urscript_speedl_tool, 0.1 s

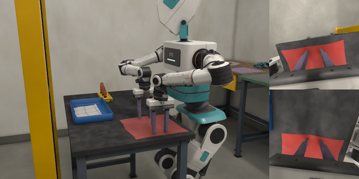R 53 500 1384, 0 100 0, 95 0 30, 51. L 119 500 1166, 0 100 0, -96 0 -29, 52. Base. Camera 1313, 0 24 97, 100 1 0

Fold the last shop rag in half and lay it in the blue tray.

speedl(in_tool([0.000, 0.000, 0.000, 0.00, 0.00, 0.00]), a=5) # right
rq_move(162) # right
speedl(in_tool([0.000, 0.000, 0.000, 0.03, -0.04, 0.00]), a=5) # left
rq_move(160) # left
set_base([0.000, 0.000, 0.00])
